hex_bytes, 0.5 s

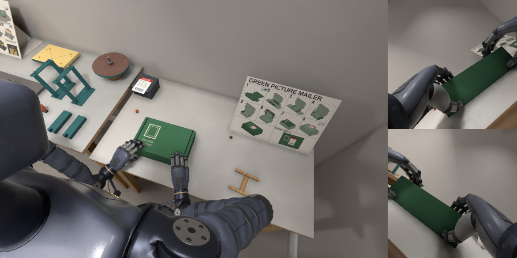R -50 832 331, -11 51 86, -7 -86 50, 60, tips 15 9 124, 21 84 125, 4 85 125, -13 83 122, -28 84 109. L -218 835 381, 58 50 64, -34 87 -37, 64, tips 15 -10 124, 21 -89 125, 4 -89 125, -12 -87 122, -27 -87 109. Base. Camera 885, 4 85 52, 100 -4 0

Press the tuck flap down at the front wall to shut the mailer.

8028727BF7C97F27FC8DD7F582880580080080080C7EE8018008008008008008007FA7BE7C98507F48008187F47FA7FF80482F8017F982F7FF800800800800800800800800800
